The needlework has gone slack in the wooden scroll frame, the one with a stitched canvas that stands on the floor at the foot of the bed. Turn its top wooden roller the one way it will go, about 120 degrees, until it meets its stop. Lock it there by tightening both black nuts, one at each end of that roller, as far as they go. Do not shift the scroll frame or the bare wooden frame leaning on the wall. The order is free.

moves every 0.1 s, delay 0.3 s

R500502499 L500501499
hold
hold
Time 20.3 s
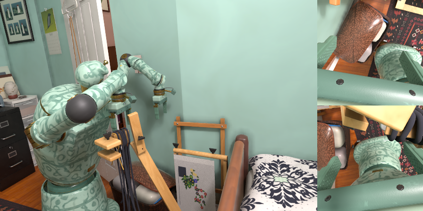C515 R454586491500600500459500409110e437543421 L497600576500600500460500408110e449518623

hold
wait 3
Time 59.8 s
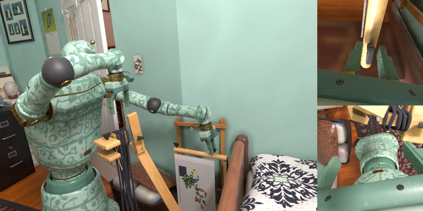C515 R454563490500600500459500409110e423513426 L563641526521597488556498583026e488583568

L498487502499496500500e503495512
L496478503499495500500e504494517
L493470503
L490467505
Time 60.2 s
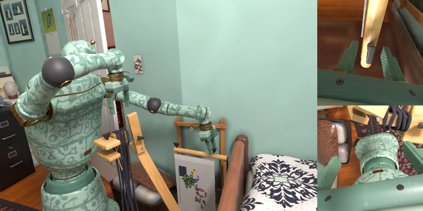C515 R454563490500600500459500409110e423513426 L563639526521597488555498584040e488583568

L487465508500500501500
L485468509
L485475508
L490486506
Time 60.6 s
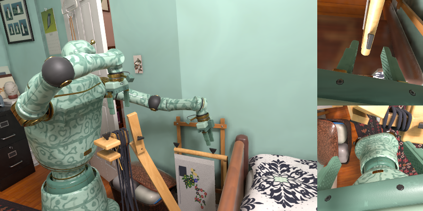C515 R454563490500600500459500409110e423513426 L559626528522597489552498585040e489582576

L496495503
hold
hold
hold
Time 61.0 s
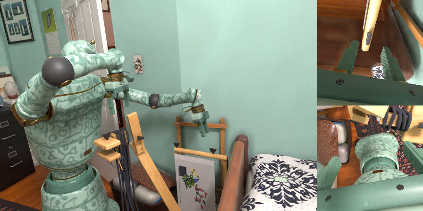C515 R454563490500600500459500409110e423513426 L554617531522597489552498585040e490580584

hold
hold
hold
hold
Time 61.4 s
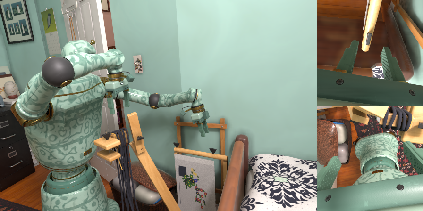C515 R454563490500600500459500409110e423512426 L554616531521597489552498585040e490580584

hold
hold
hold
hold
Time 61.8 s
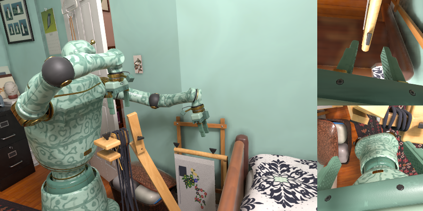C515 R454563490500600500459500409110e423512426 L554616531521597489552499585040e490580584

done
